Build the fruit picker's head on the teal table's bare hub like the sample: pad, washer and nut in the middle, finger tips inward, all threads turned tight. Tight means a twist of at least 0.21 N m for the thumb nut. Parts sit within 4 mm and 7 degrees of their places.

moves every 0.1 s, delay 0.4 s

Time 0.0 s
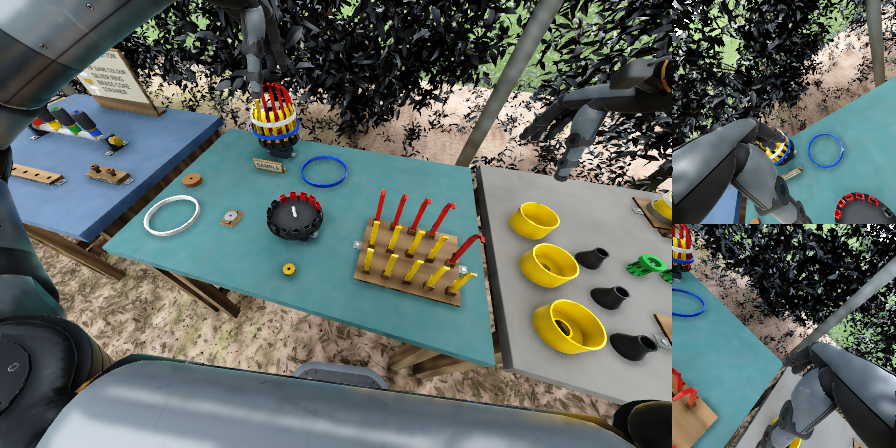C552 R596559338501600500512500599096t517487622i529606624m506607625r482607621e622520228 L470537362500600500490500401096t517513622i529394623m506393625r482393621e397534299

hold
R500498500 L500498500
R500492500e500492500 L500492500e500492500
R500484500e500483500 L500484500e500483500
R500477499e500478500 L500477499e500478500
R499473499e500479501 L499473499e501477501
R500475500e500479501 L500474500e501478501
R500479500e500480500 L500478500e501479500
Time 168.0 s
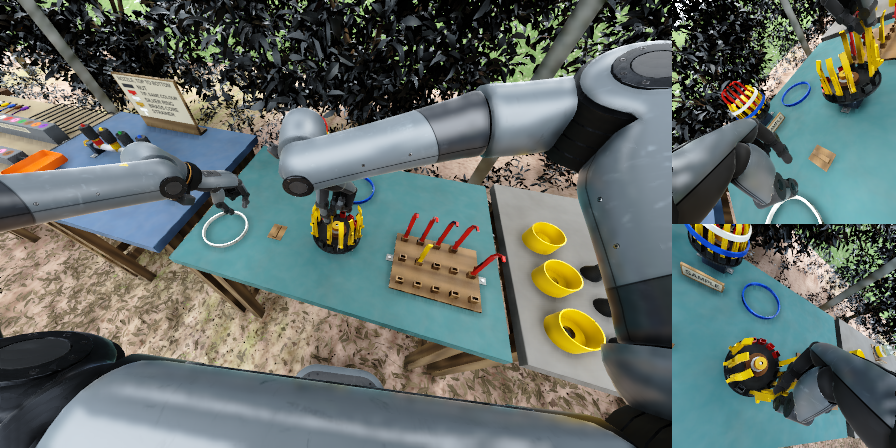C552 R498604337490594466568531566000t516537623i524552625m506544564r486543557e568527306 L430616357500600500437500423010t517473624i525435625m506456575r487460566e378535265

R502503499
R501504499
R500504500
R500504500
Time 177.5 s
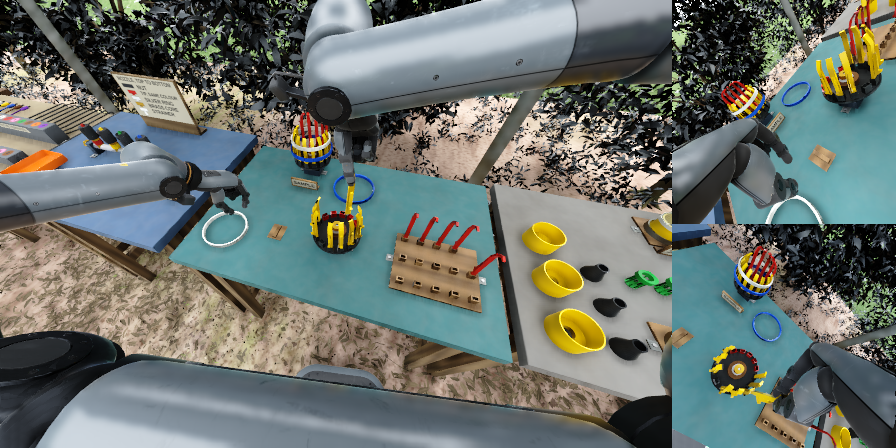C552 R507571338500594466543530585000t515534624i524548624m506545563r486543556e578505293 L430616357500600500437500423010t517473624i525435625m506456575r487460566e378535265

R493549501501512500500e488519511
R498550500501505501500e493521511
R500546500e496519509
R501534500
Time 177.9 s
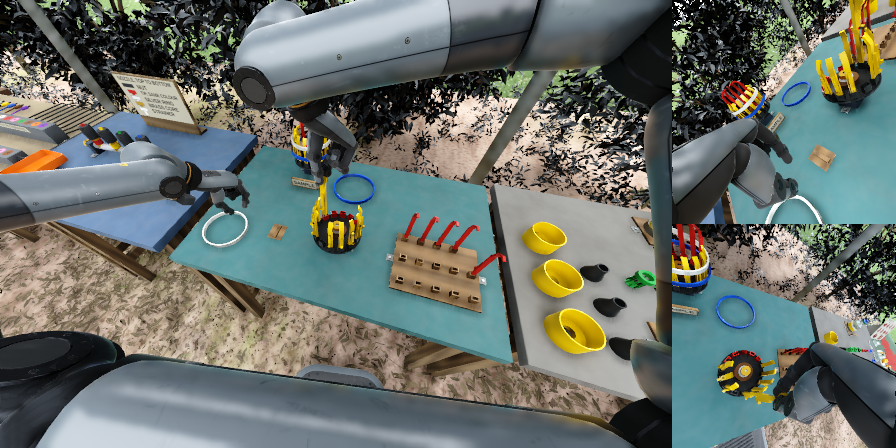C552 R494577339480594472585530542000t516536624i524551625m506545563r486543556e560507298 L431616357500600500437500423010t517473624i525435625m506456575r487460566e378535265

R500519500
R500507500
R500501499500500500500
hold
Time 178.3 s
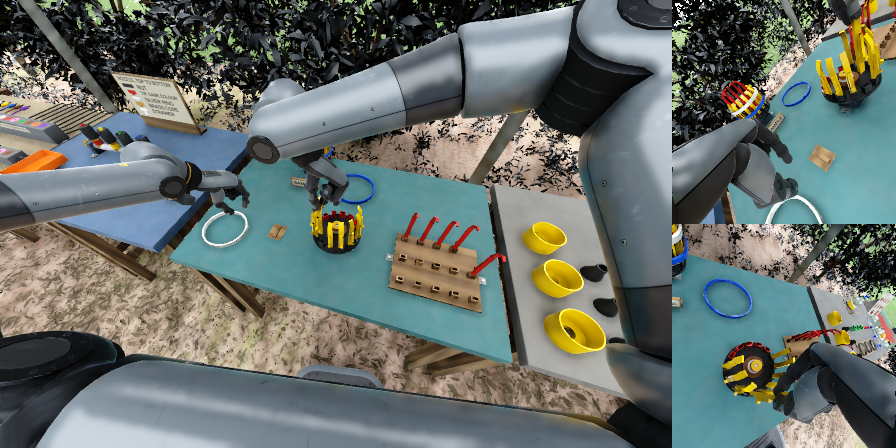C552 R492598340477594475590530532000t516537624i524551625m506545563r486543556e556515303 L430616357500600500437500423010t517473624i525435625m506456575r487460566e378535265

hold
hold
R501501500499501500500
R501503500498502501500
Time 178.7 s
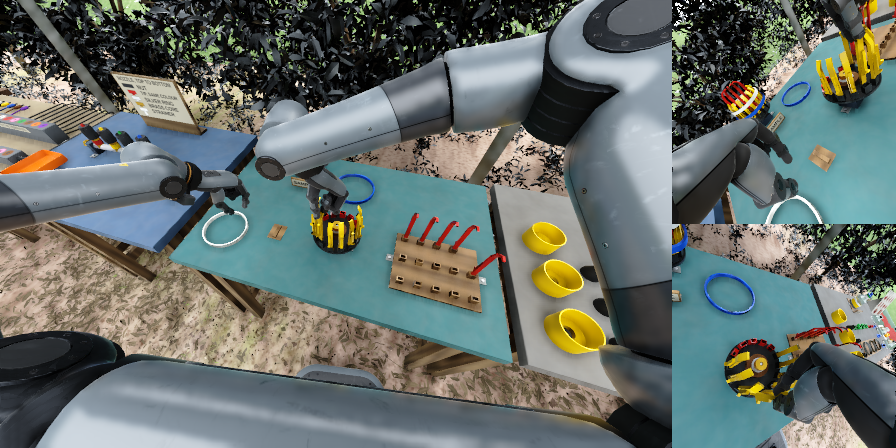C552 R492603340477594475590530532000t516537624i524552625m506545563r486543556e555518304 L431616357500600500437500423010t517473624i525435625m506456575r487460566e378535265

R501505500497502501500
R501504500
R501504499
R501503499
R501503499
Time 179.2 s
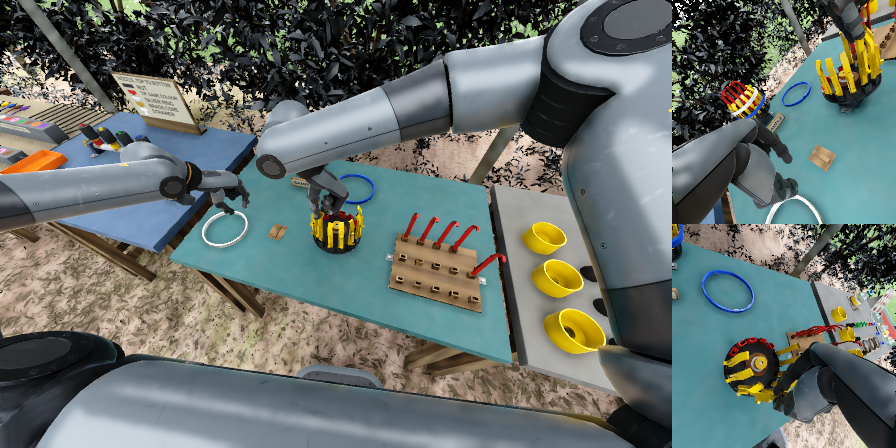C552 R492604340476593474590532530000t516537624i524552625m506545563r486543556e555518304 L431616357500600500437500423010t517473624i525435625m506456575r487460566e378535265

R502503499
R501504499t505511496
R500504500
R500505500
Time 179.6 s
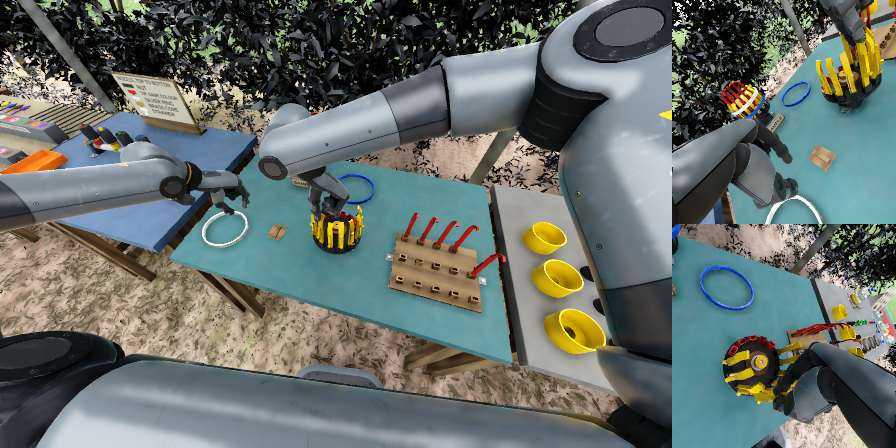C552 R492606339476593473590532529000t516537624i524552625m506545563r486543556e556520304 L431616357500600500437500423010t517473624i525435625m506456575r487460566e378535265

R500505500
R500505500
R500505500
R500505500
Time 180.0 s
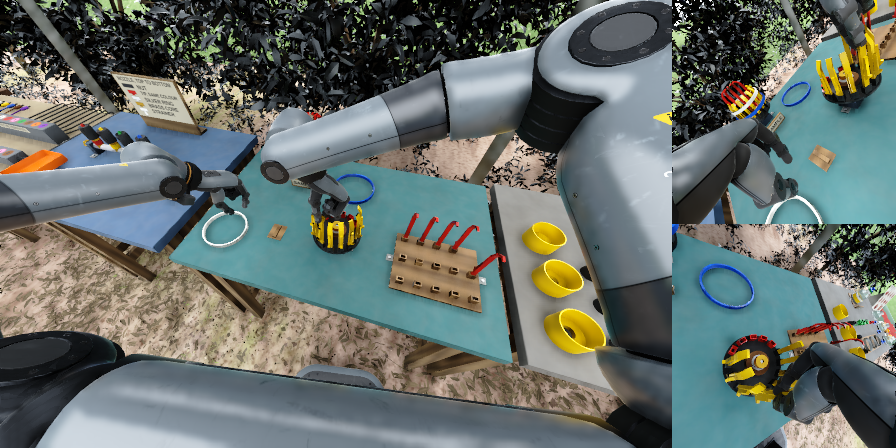C552 R493607339476593473590532529000t517537624i524552625m506545563r486543556e556520305 L430616357500600500437500423010t517473624i525435625m506456575r487460566e378535265

R500505500
R500504500
hold
R500500499
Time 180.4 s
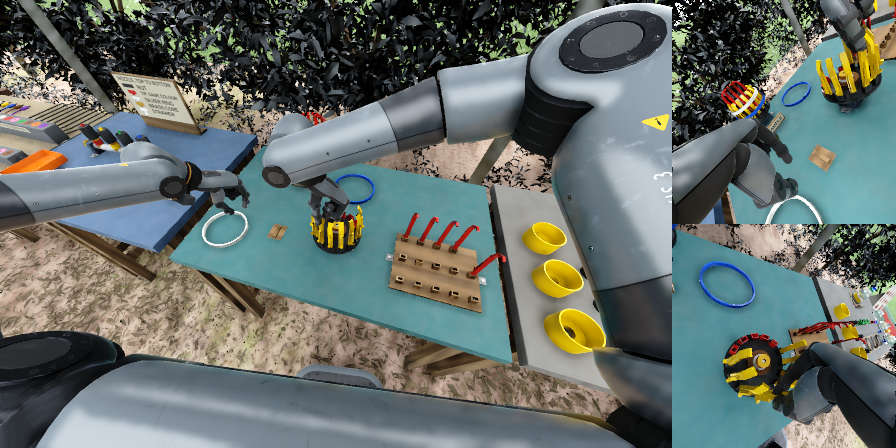C552 R493610339476593473590532529000t517537623i524552625m506545563r486543556e555521305 L431616357500600500437500423010t517473624i525435625m506456575r487460566e378535265

hold
R500500500
hold
hold
hold
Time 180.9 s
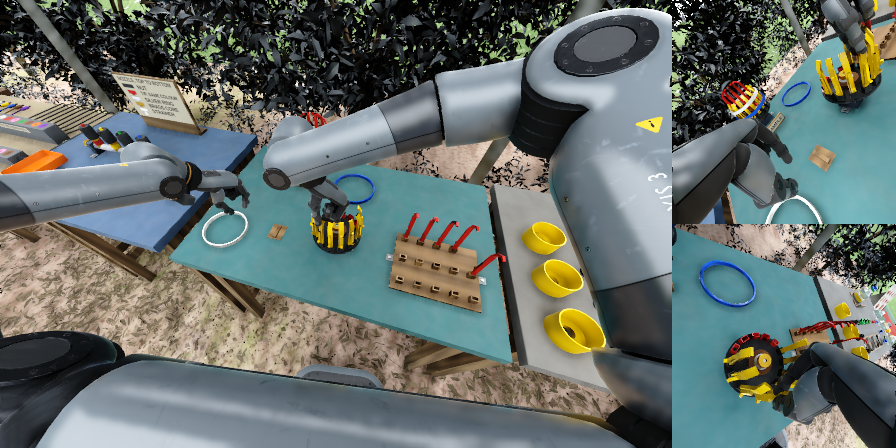C552 R492611339476593473590532529000t517537623i524552625m506545563r486543556e555522305 L430616357500600500437500423010t517473624i525435625m506456575r487460566e378535265

R501499500t502506498i500494498
Rt500501500i500499500
Rt500499500i500501500
R500498500t500498500i500501500
Rt500498500i500502500
R502494502500499500500t501498500i501507501
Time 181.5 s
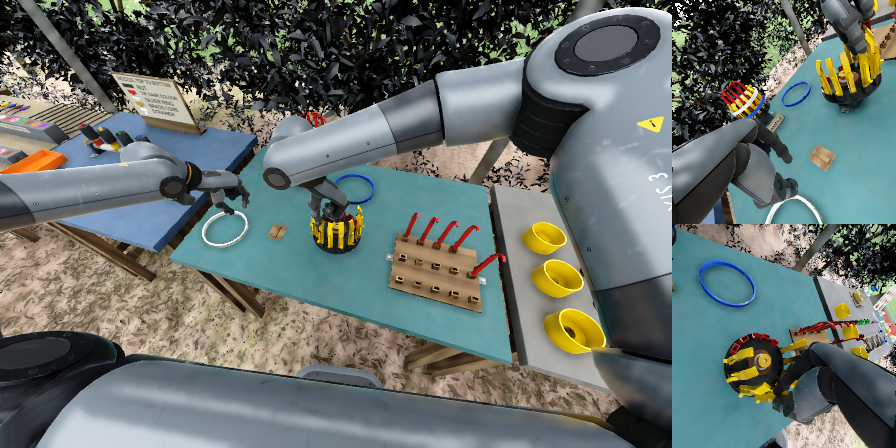C552 R493611339476593473590532529000t517537623i524552625m506545563r486543556e555522305 L431616357500600500437500423010t517473624i525435625m506456575r487460566e378535265

R508479507501494501500t501493500i501517501m500499504r500499503
R515465511501488501500t501490499i502520498m500500506r500499505
R519470511502476502500t500494499i501511498m500500506r500499505
R521485509502464504500t500499500i500503499m500500506r500499505
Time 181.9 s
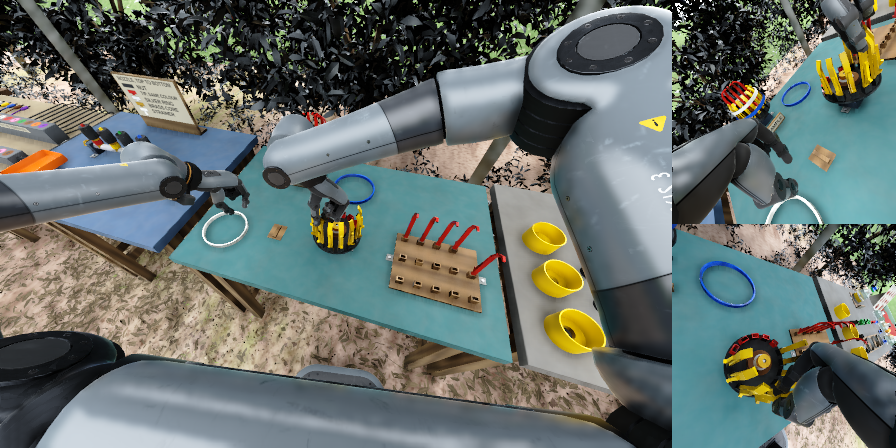C552 R493610339476593473590532530000t516533624i524551625m506545563r486543556e555522305 L431616357500600500437500423010t517473624i525435625m506456575r487460566e378535265

R522495508502455505500i500498501m500499505r500499505e539496491
R523499507502451506500t500502500m500499504r500499504e541499489
R524500506501449506500r500499503e543503487
R524500505499448506500t500501500e542508486
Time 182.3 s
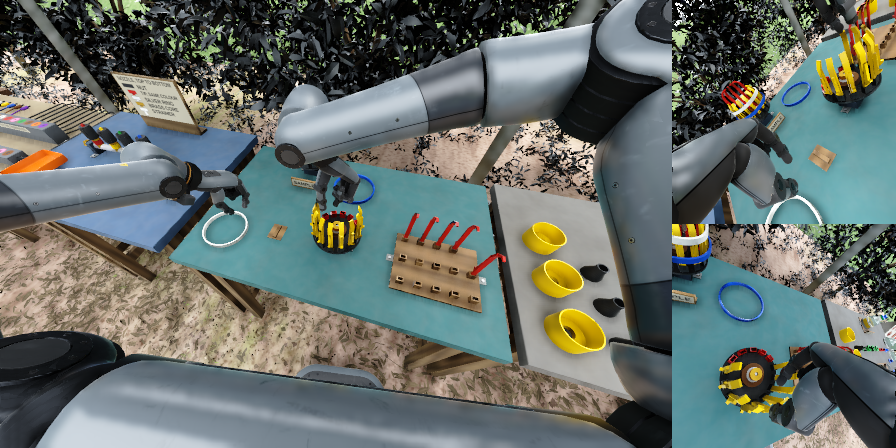C552 R498599343480593470582533547014t517525623i525567624m506545569r487542561e563517303 L431616357500600500437500423010t517473624i525435625m506456575r487460566e378535265

R524501506498448506500m500500501e537512487
R524501507497448506500e531514489
R523501506496449505500e524515492
R523500506496449504500e516516496
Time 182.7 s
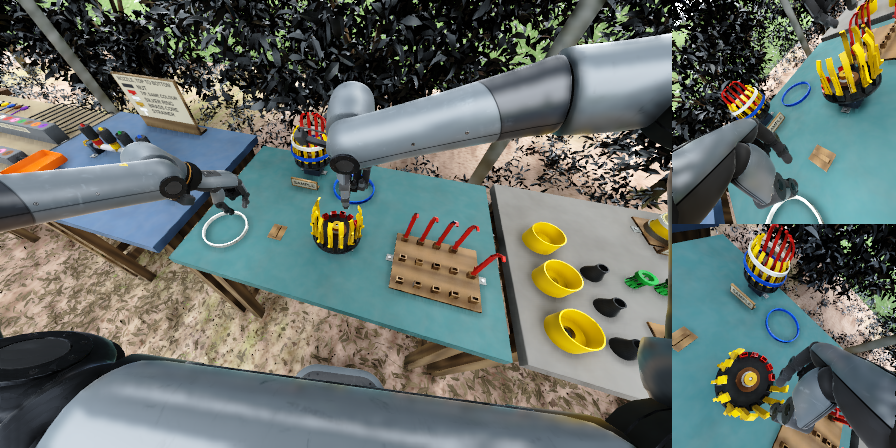C552 R510598346499593464520536591011t517527623i525566625m506544574r487540566e580516298 L431616357500600500437500423010t517473624i525435625m506456575r487460566e378535265

R524500506495448503500e509517500
R524500505494447502500e502517504
R524500505494448501500e496517508
R525502505494448499500e492514509
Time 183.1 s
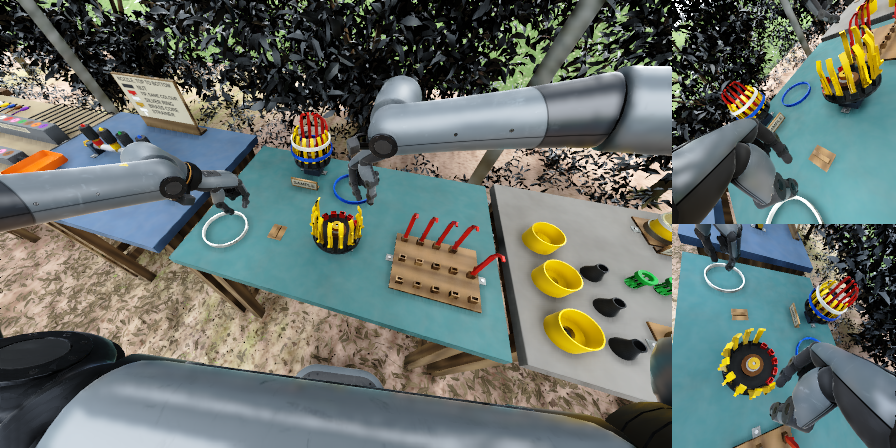C552 R519598349516592465457539582010t517528624i525565625m506544575r487540567e593522294 L430616357500600500437500423010t517473624i525435625m506456575r487460566e377535265

R528508504495448498500e491515510
R532515502495449497500e494515507
R537525501496454496500e498514504
R538533500497461496500e502513501
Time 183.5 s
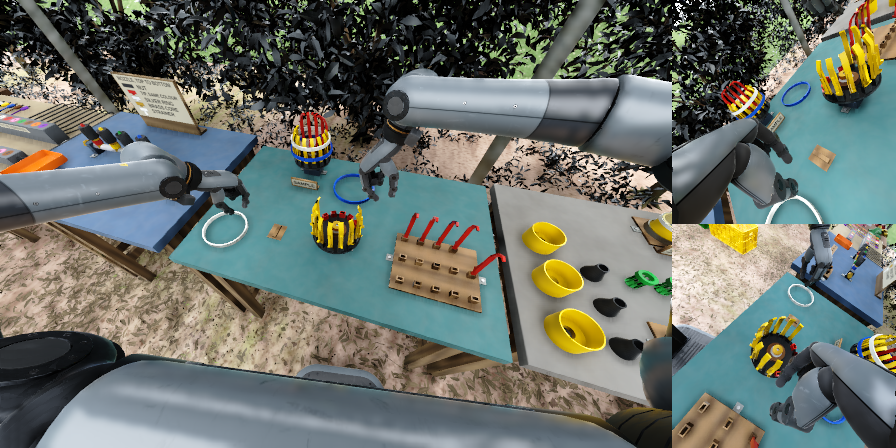C552 R531598352536591479412540525010t517528624i525565625m506544575r487540567e595529295 L430616357500600500437500423010t517473624i525435625m506456575r487460566e378535265

R533534499498474497500
R526532499499485498500
R516523499500493499500
R507513499
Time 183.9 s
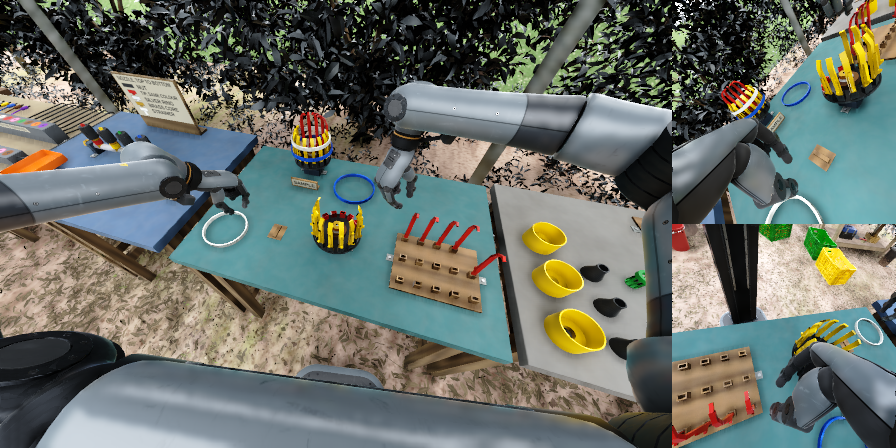C552 R547607354546588506424543452010t517528624i525565625m506544575r487540567e594535298 L431616357500600500437500423010t517473624i525435625m506456575r487460566e378535265

R502505499
hold
hold
hold
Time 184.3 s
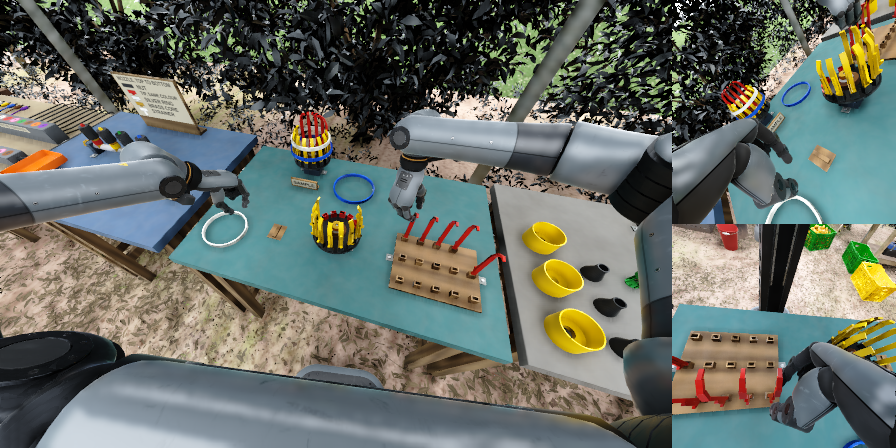C552 R556618353546588514436544437010t517528624i525565625m506544575r487540567e596541297 L430615357500600500437500423010t517473624i525435625m506456575r487460566e377535264

hold
hold
hold
Rt500505500i500494500
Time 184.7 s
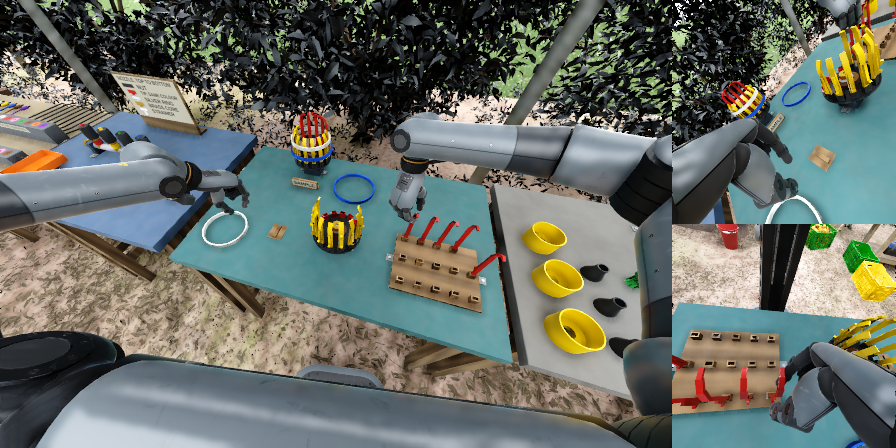C552 R557619353546588514436544437010t517528624i525565625m506544575r487540567e596541297 L431616357500600500437500423010t517473624i525435625m506456575r487460566e378535265

R499500499
Rt500505500i500494500
Rt500504500i500494500
Rt500504500i500494500
Rt500504500i500493500
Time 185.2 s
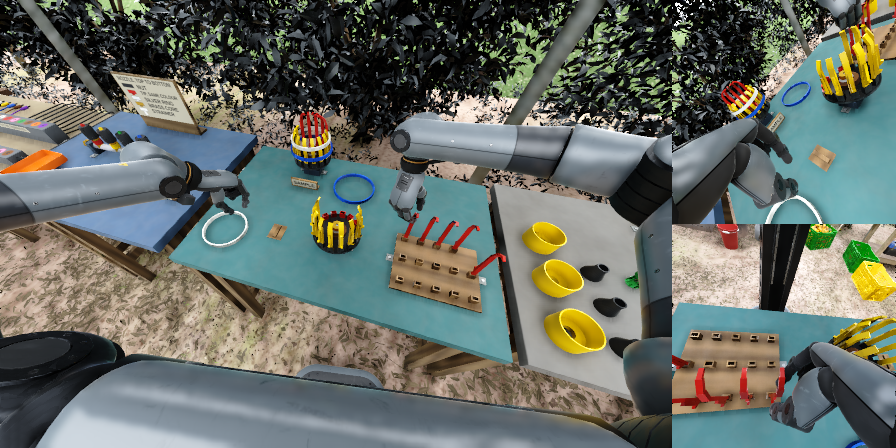C552 R557619353546587514436544437009t517528624i525564625m506544575r487540567e596541297 L431616357500600500437500423010t517473624i525435625m506456575r487460566e378535265

Rt500504500i500494499
Rt500501500
Rt500505498i499494497m500500499r500500499
Rt501509497i499491496m500500497r500500497
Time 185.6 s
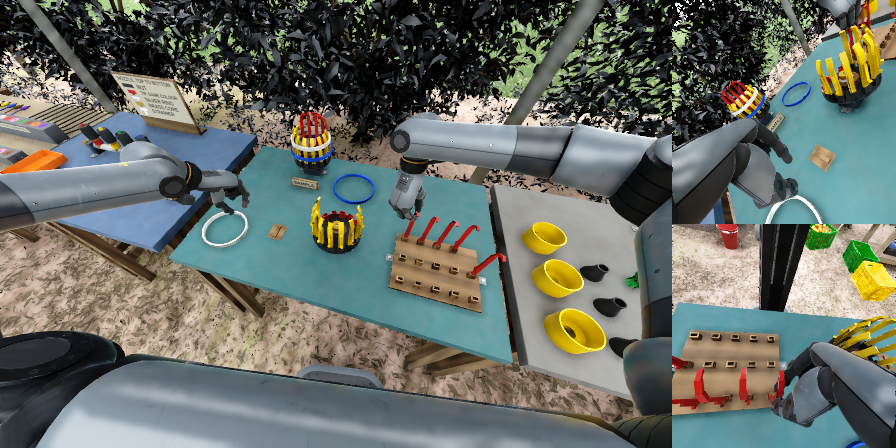C552 R556619353546587514436544437000t517534624i524557626m506544575r487540567e596541297 L431616357500600500437500423010t517473624i525435625m506456575r487460566e378535265

R500498500t501510496i499490496
R500497500t502509497m500500497r500500497
R500493499m500500497r500500497
R500488499m500500497r500500497
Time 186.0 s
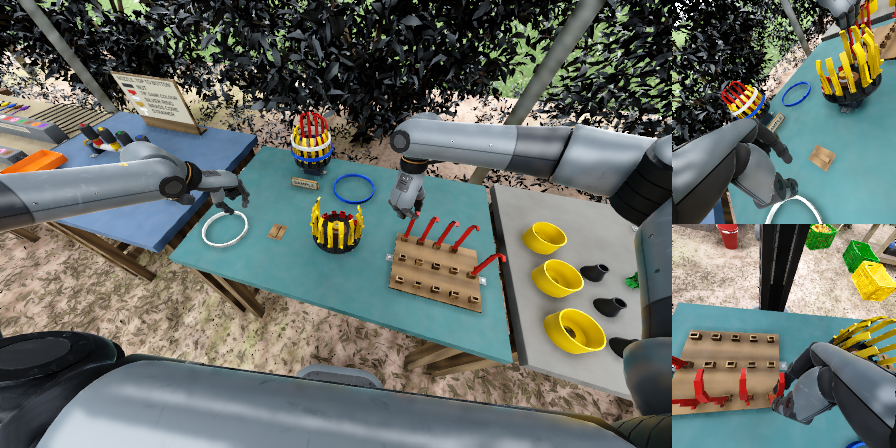C552 R556619353546587514436544437000t517535624i524553625m506544575r487540567e596541297 L431616357500600500437500423010t517473624i525435625m506456575r487460566e378535265

R499483500500501500500m500500497r500500497
R496479501500503500500
R486475502500509500500m500500497r500501497
R475472503500515500500e487487507
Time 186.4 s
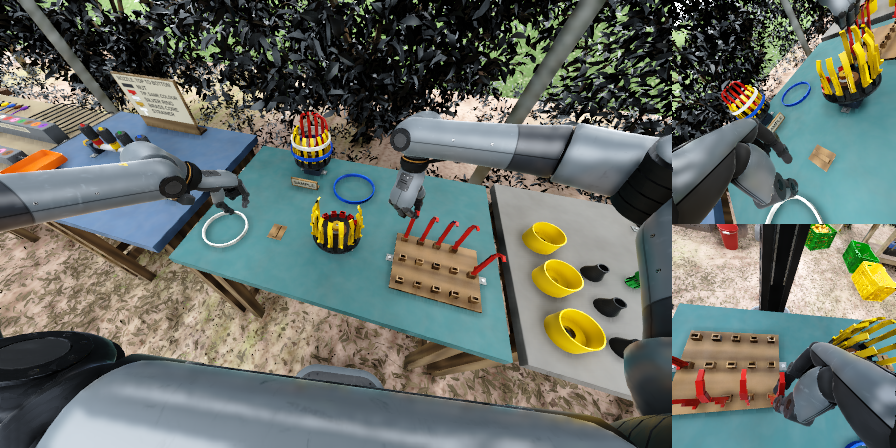C552 R556618353546587514436544437000t516537623i524552625m506544571r487540563e597541296 L431616357500600500437500423010t517473624i525435625m506456575r487460566e378535265

R462468505500522500500e480485510
R453467506500529500500m500500497r500501498e475488513
R448470507500532500500e473489512
R448475507500532500500e472489511
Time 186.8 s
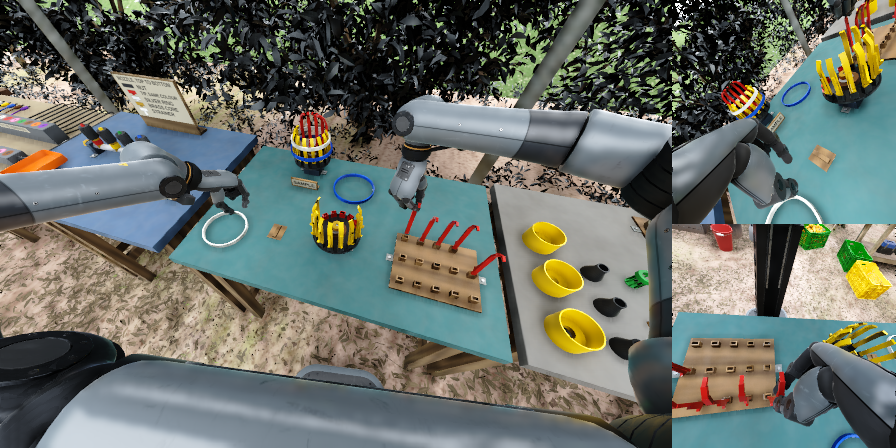C552 R554609353547588511432544441000t516537623i524552625m506544568r487540559e596538296 L430615357500600500437500423010t517473624i525435625m506456575r487460566e377535265

R453486506500530500500e475493509
R459496505500527501500e479497507
R470505503500519501500
R482511502500512500500
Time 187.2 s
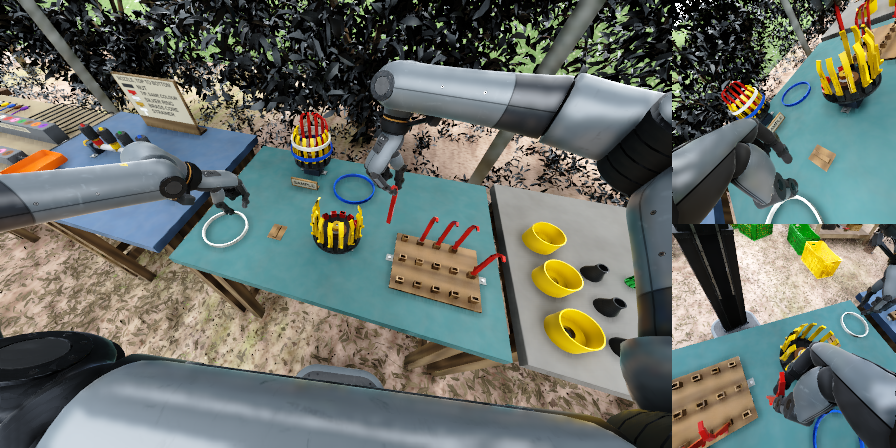C552 R535596355548587492415544472000t516537623i524552625m506544564r487542557e586532301 L431616357500600500437500423010t517473624i525435625m506456575r487460566e378535265

R492511501501506500500
R498507500
R500503500
hold
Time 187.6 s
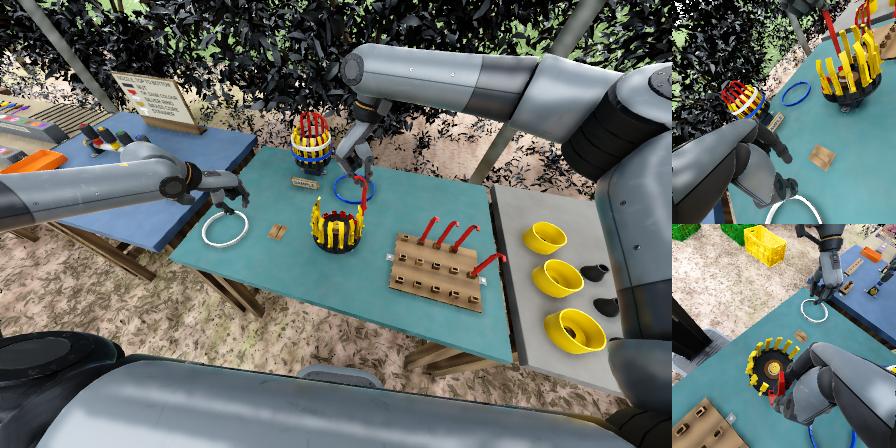C552 R517592357541587474410544505000t516537623i524552625m506544564r487542556e577530304 L431616357500600500437500423010t517473624i525435625m506456575r487460566e378535265

hold
hold
hold
R501501500500501501500
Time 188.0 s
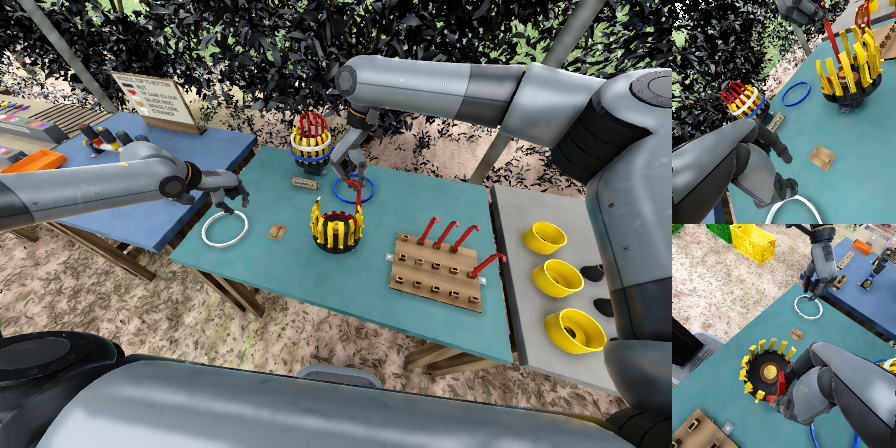C552 R514596357540588473411544511000t516537623i524552625m506544564r487542556e575531305 L430615357500600500437500423010t517473624i525435625m506456575r487460566e378535265

R502502500500502501500
R502502500501502501500
R502502500501503502500
R502502500
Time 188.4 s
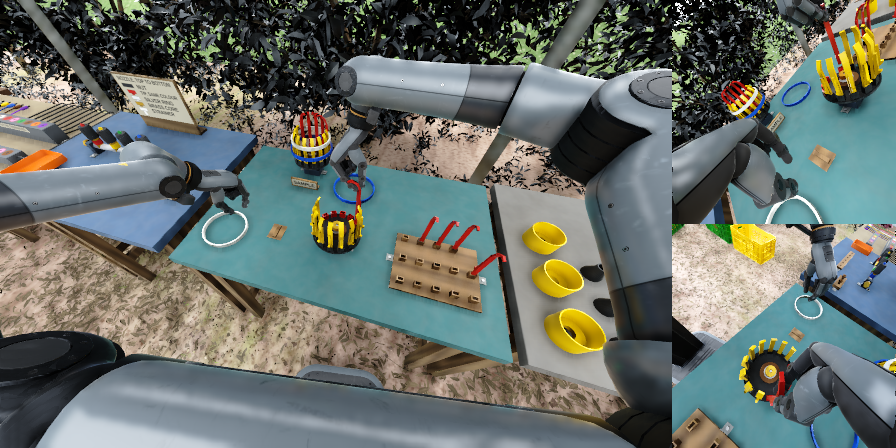C552 R514596357540588473411544511000t516537623i524552625m506544564r487542556e575531305 L431615357500600500437500423010t517473624i525435625m506456575r487460566e378535265

R501502500
R500503500t503509497m500501500r500501500
R500503501
R500503501
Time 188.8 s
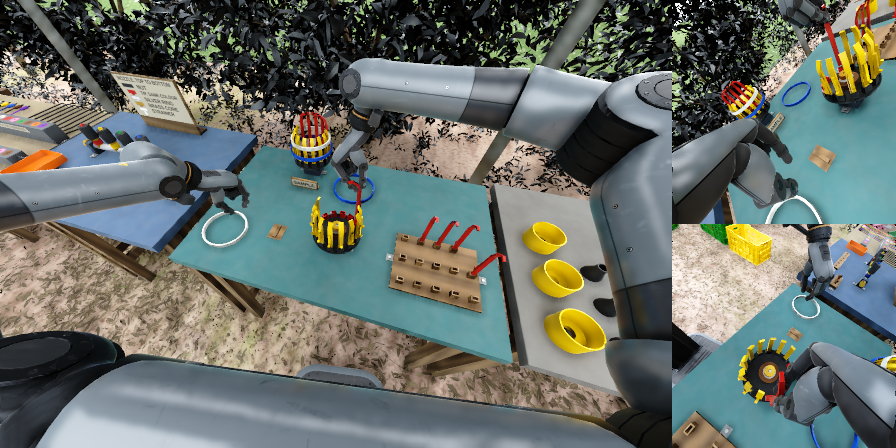C552 R515597357537589472410542514000t516537623i524552625m506544564r487542556e578532304 L431615357500600500437500423010t517473624i525435625m506456575r487460566e378535265

R500503500
R500504500
R500505500
R500505500
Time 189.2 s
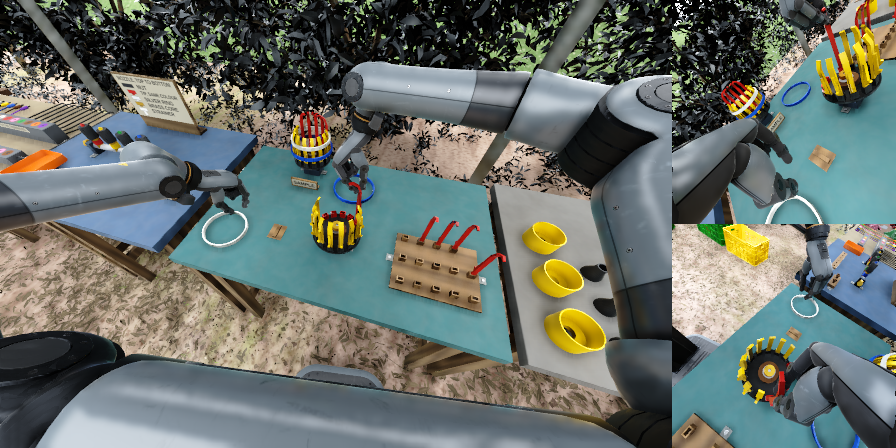C552 R515598357536589472410541515000t516537623i524553625m506544564r486543556e578532304 L431615357500600500437500423010t517473624i525435625m506456575r487460566e378535265

R500505499
R500505499
R501505500
R500505500
